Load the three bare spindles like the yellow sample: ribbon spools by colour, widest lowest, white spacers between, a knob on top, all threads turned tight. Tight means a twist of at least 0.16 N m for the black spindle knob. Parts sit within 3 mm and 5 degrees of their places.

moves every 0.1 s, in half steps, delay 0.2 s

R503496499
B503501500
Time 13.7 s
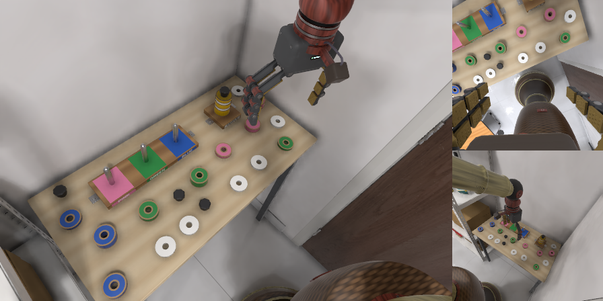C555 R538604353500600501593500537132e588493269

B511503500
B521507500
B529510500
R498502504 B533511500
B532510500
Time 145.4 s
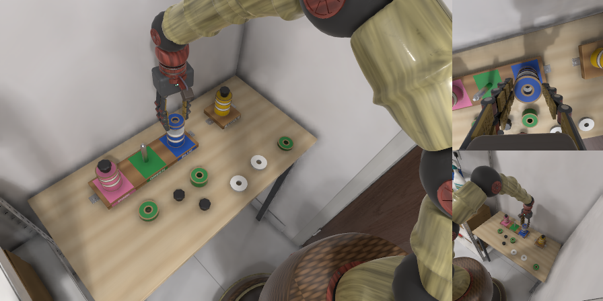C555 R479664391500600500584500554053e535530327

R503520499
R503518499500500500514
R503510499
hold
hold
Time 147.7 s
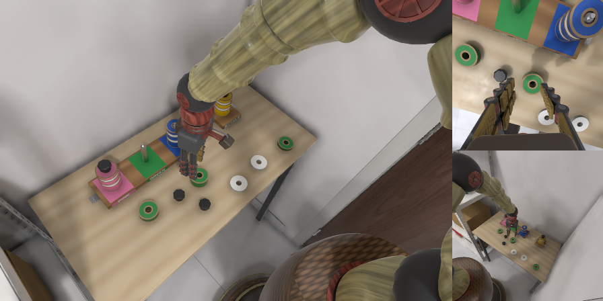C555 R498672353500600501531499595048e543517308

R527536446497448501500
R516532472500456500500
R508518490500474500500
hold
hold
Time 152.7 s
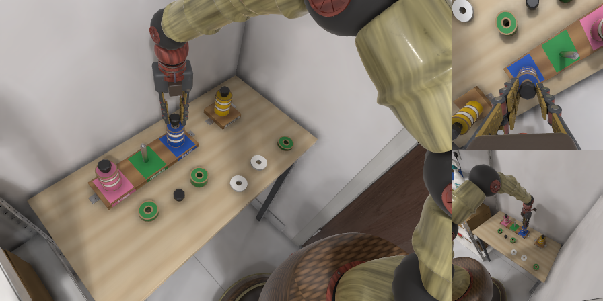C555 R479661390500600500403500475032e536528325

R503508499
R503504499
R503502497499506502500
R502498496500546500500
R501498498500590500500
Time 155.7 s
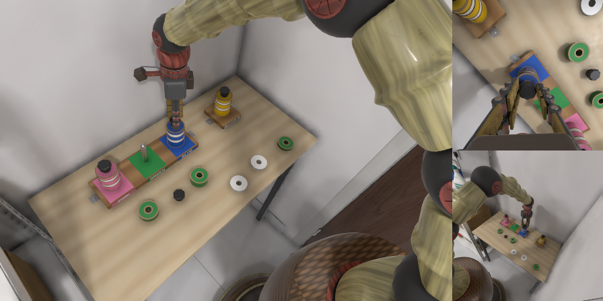C555 R480663390499600500500500400032e536529326

hold
R503498497498500499510
hold
hold
hold
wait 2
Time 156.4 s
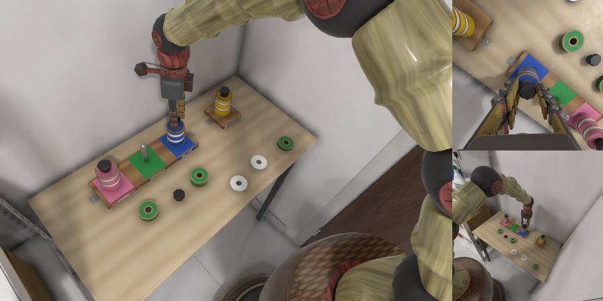C555 R480664390500600500494500400038e535529326

R502496501500474500500
R503496499500430500500
R503496499502396501500
R503494499501384503500
R503496499499382502500
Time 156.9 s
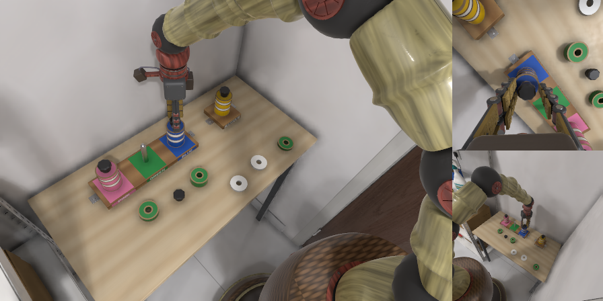C555 R480664390500600500535500406042e535529326

R503496499500382500500
R500498500500380500500
R501496498500380500500
R503496499499382502500
R503496499499382502500
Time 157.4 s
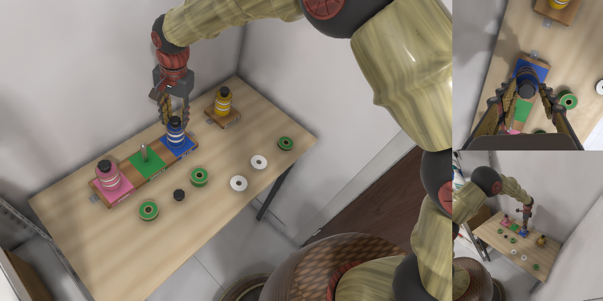C555 R480664390500600500599500483042e535530327

R503496499500382500500
R503496499500382500500
R503496499499382502500
R503496499499380502500
R503496499502380501500
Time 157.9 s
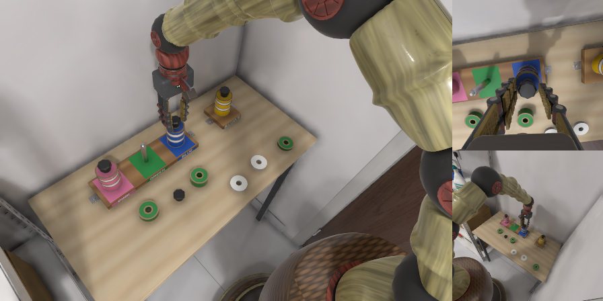C555 R480664390500600500564500576042e535530327

R503496499502382501500
R501496498499382502500
R501496498499382502500
R502496501500382500500
R503496499502382501500
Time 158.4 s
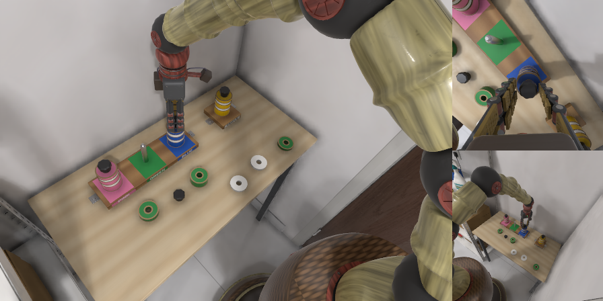C555 R480663390500600500466500594042e535530327

R503496499499380502500
R503496499499380502500
R503496499500382500500
R503498499502382501500
R501496498501406503500
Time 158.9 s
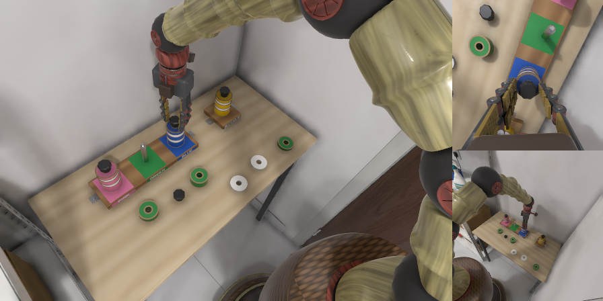C555 R480663390500600500402500517042e535530327

R503496499499450502500
hold
hold
R503496499500502500481
hold
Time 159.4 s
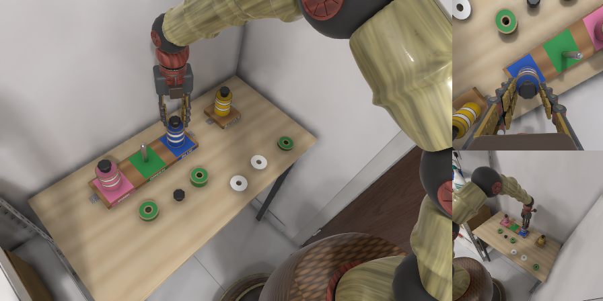C555 R480664390500600500403500475042e535530327

hold
hold
hold
hold
hold
hold
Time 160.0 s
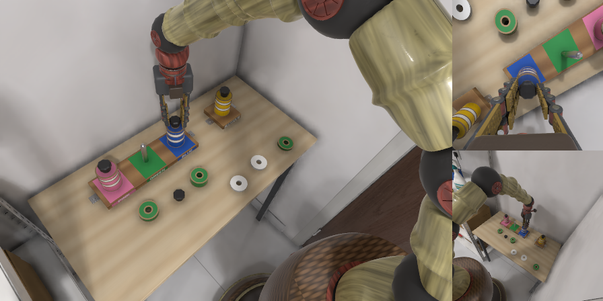C555 R479664390500600500403500475033e535530327

hold
hold
R503496499500524500500
R503496499500568500500
R503496499500604500500
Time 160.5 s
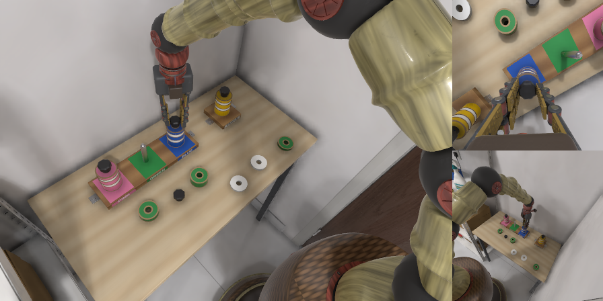C555 R479664390500600500403500476032e535530327

R503496499501616498500
R503496499501618498500
R503496499501620498500
R503496499501620498500
R503496497501618498500
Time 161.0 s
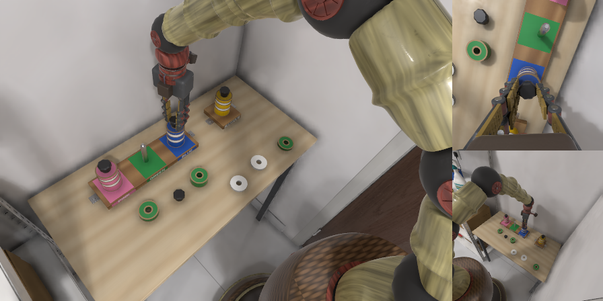C555 R479664390500600500422500563032e535530327

R503496497500618500500
R503496497498618499500
R503496497498620499500
R503496497498620499500
R503496497498620499500
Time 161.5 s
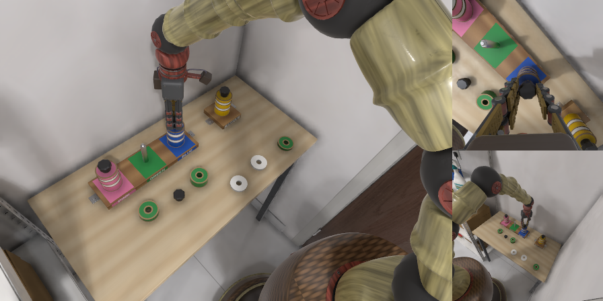C555 R479664391500600500515500599032e535529326

R503496497498618499500
R503496497498618499500
R503496497498618499500
R503496497498620499500
R503496497498620499500
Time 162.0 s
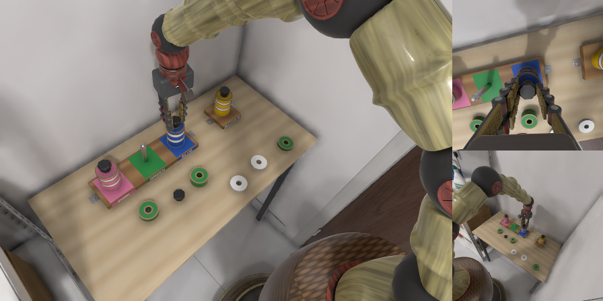C555 R479664391500600500593500536032e535530326

R502496496500620500500
R502496496500618500500
R502496496498618499500
R502496496498620499500
R502496496500620500500
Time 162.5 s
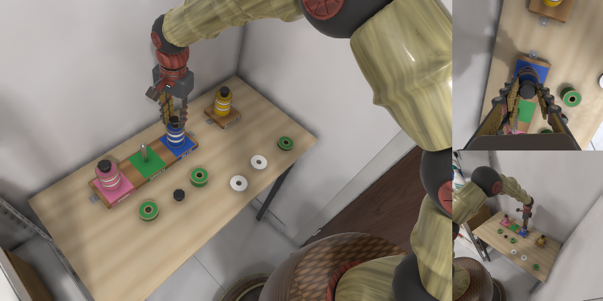C555 R480664391500600501578501438032e535530326

R501496498498618499500
R501496498498594499510
R501496498500550500500
Re488506512
hold
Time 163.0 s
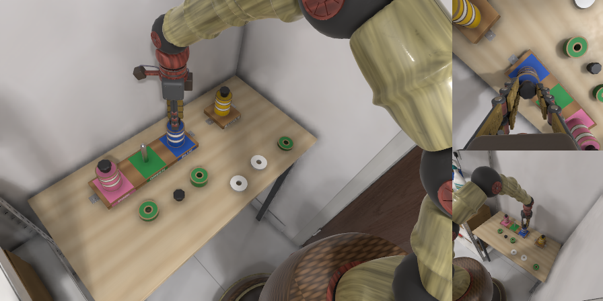C555 R480664390500600501496501400032e535530326

hold
hold
hold
hold
R504498500500454500500
R503498499499408502500
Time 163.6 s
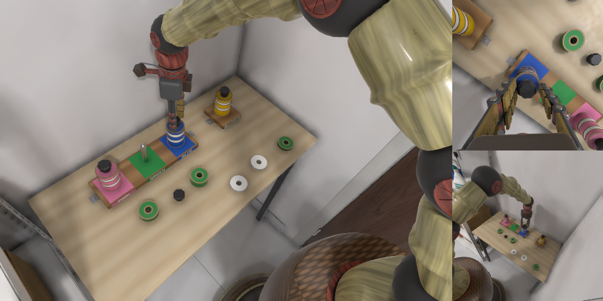C555 R479664390500600500494500400042e535529327

R503496499499384502500
R503496499500382500500
R503496497500380500500
R503496497500380500500
R503496499499382502500
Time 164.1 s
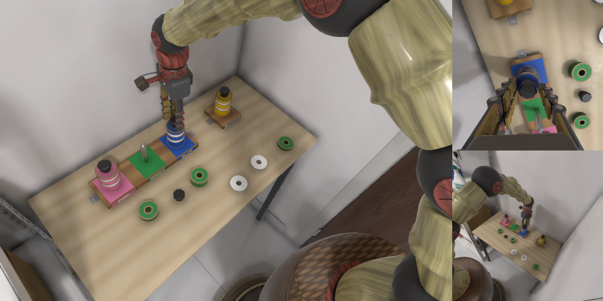C555 R479664390500600500569500428042e535529327

R503496499499382502500
R503496499500382500500
R503496499502380501500
R503496499500380500500
R503496499499382502500
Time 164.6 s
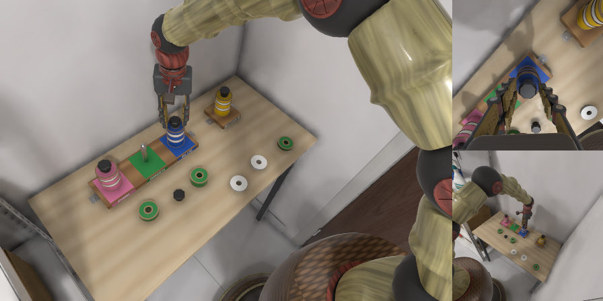C555 R479664390500600500597500524042e535529327

R503496499499382502500
R504498500500382500500
R503496497502382501500
R503496499499382502500
R503496499499380502500
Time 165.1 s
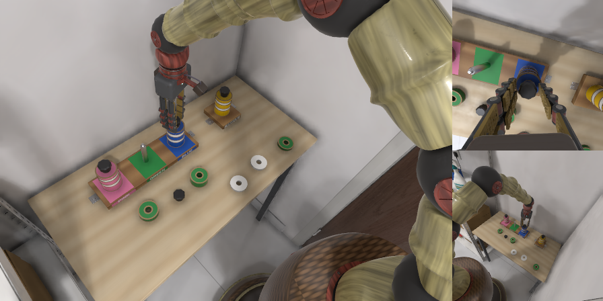C555 R480664391500600500528500596042e535529327

R502496501500380500500
R503496499502382501500
R503496497501382503500
R503496497499382502500
R503496499500382500500
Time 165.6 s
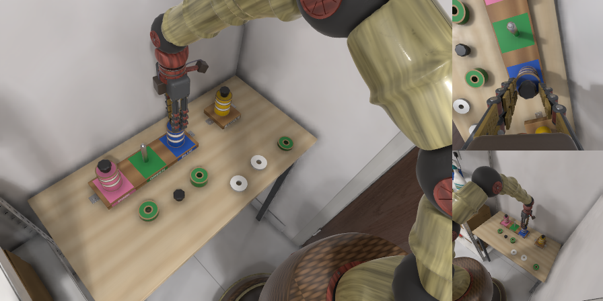C555 R479664391500600500431500572042e535529327

R502496501500382500500
R503498499499388502500
R503496499499428502500
R503496497502470501500
hold
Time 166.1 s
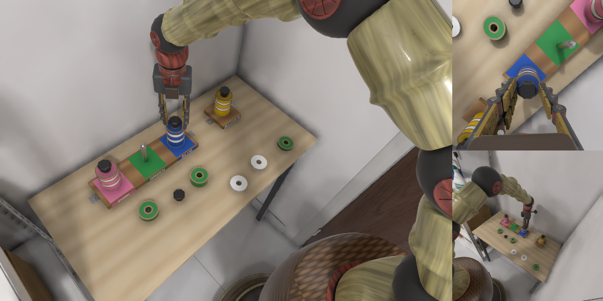C555 R479664390500600499402500480042e535530327

R503496497500500500481
hold
R502496501
hold
hold
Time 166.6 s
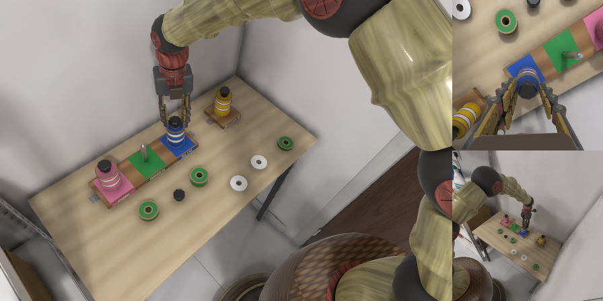C555 R480664390500600500403500475042e535530327

hold
hold
hold
hold
hold
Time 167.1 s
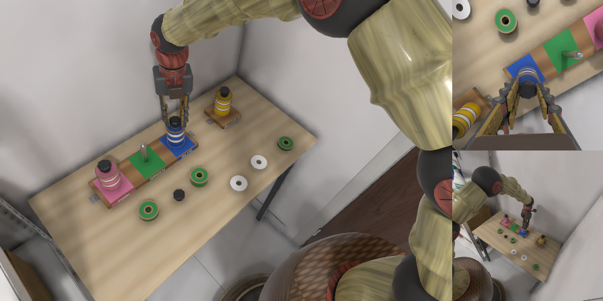C555 R479664390500600500403500475032e535530327

R503496497500508500500
R503496497500546500500
R503496497500590500500
R503496497500614500500
R503496497500618500500
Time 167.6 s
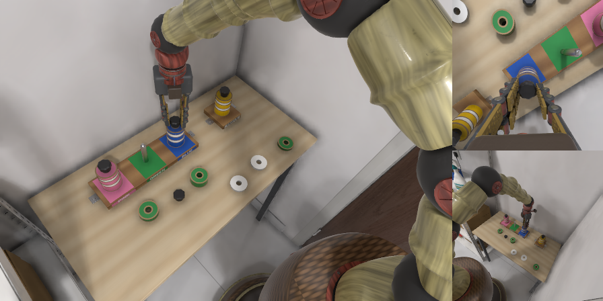C555 R479664390500600500400500496032e535529327

R503496497500618500500
R503496497500618500500
R503496497501618498500
R503496497501620498500
R503496497498620499500
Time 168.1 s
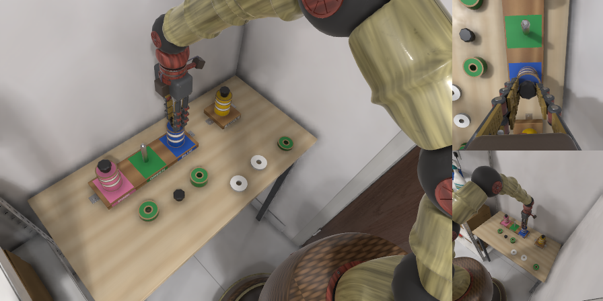C555 R479664391499600500445500584032e535529327

R503496497498620499500
R503496497500618500500
R503496497500618500500
R503496497498618499500
R503496497498620499500
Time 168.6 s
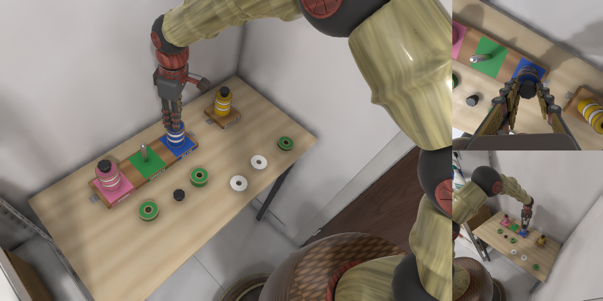C555 R479664391500600501545500589032e535529327

R503496497498620499500
R503496497498618499500
R503496497498618499500
R503496497500620500500
R503496497500620500500
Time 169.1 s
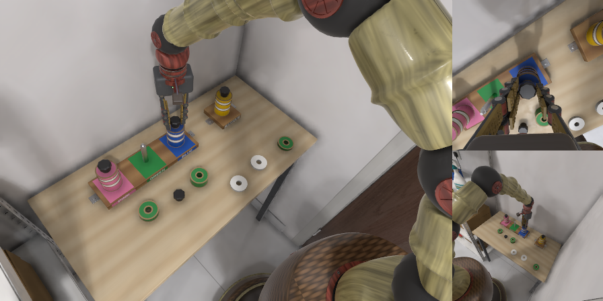C555 R480664391500600500600500506032e535529327

R503496499498618499500
R503496499498618499500
R503496499498618499500
R503496499498620499500
R503496499498612499510
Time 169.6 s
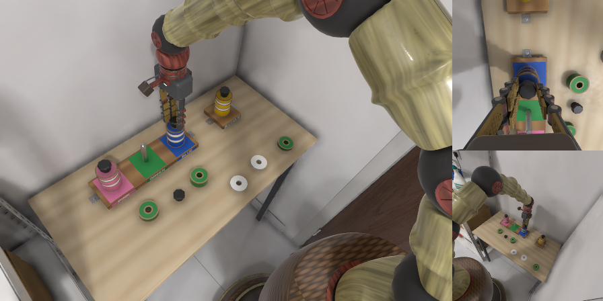C555 R480664390499600500555501416032e535529327

R503496499498572499500
R503496499498530499500
hold
hold
hold
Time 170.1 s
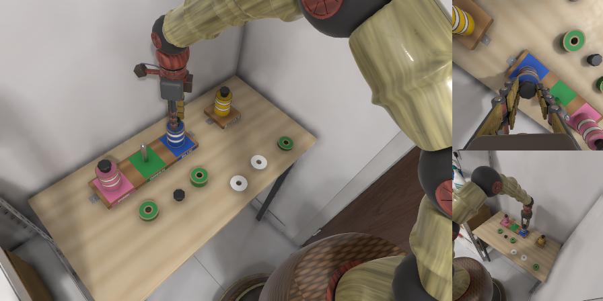C555 R480664390500600500494500400037e535530327

hold
hold
R503496497500454500500
R503496497500406500500
R503496499502382501500
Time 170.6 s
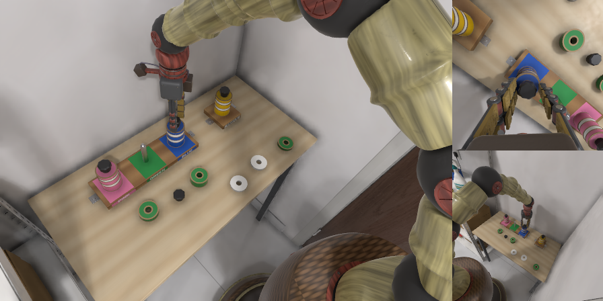C555 R480664390500600500504500400042e535530327

R503498499501382503500
R503496499499382502500
R503496499500382500500
R502496501500380500500
R503498497500380500500
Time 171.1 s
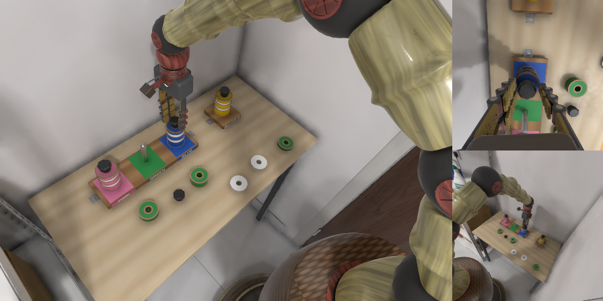C555 R480664391500600500588500453042e535530327

R503496499499382502500
R503496499499382502500
R503496499500382500500
R503496499502382501500
R501496498500382500500
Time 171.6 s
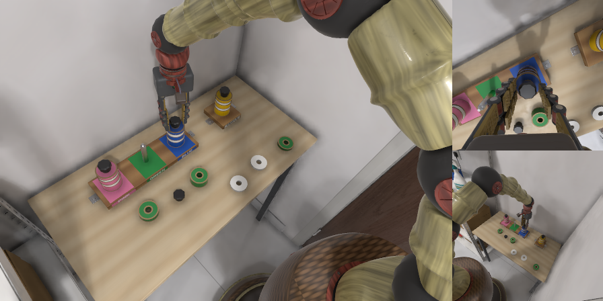C555 R480664390500600500585500553042e535530327

R503496499499380502500
R503496499499380502500
R503496499499382502500
R503496497502382501500
R503496499502382501500
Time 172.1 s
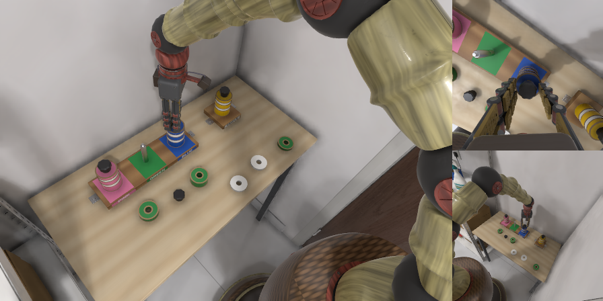C555 R479664390500600499496501600042e535530327

R503496499500382500500
R503496499499382502500
R503498499499380502500
R503496499501380503500
R503496499502382501500
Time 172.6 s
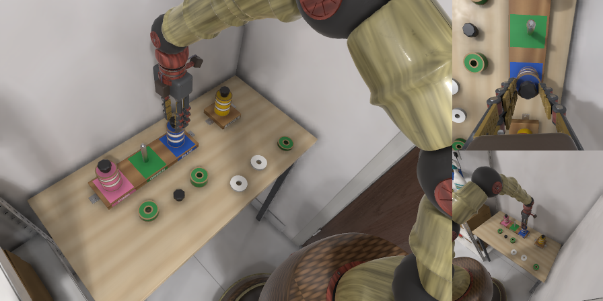C555 R479664390500600500412500547042e535530327

R503496497500390500500
R503496497500428500500
R503496499500470500500
R503496499
R503496499500500500481
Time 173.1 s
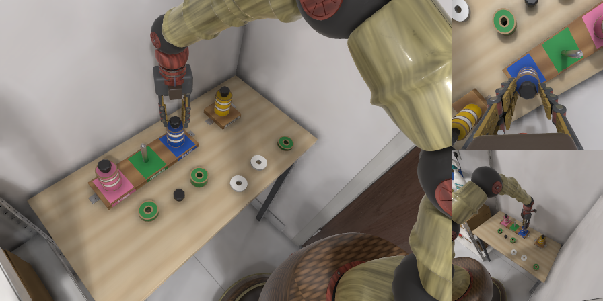C555 R480664390500600500403500475042e535530327

hold
hold
hold
hold
hold
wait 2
